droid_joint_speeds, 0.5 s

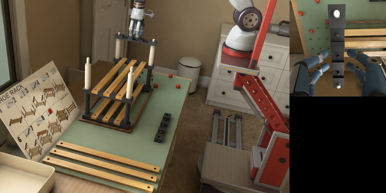R joints -14 35 99 -1 45 -75, 728 136 340, 1 -1 -100, 0 100 -1, 44, tips 19 -30 146, 18 30 146, -18 30 147, -18 -30 147. Torso joints 573. Base. Camera 332 1686 855, 17 -86 -49, -96 -25 11

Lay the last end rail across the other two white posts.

[-0.12, -0.30, 0.28, 0.01, 0.03, 0.55, 0.63, 0.000, 0.000, 0.000, 0.000, -0.002, 0.000, 0.000, 0.000, 0.000, 0.000, 0.000, 0.000, 0.000, 0.000, 0.000, 0.000]
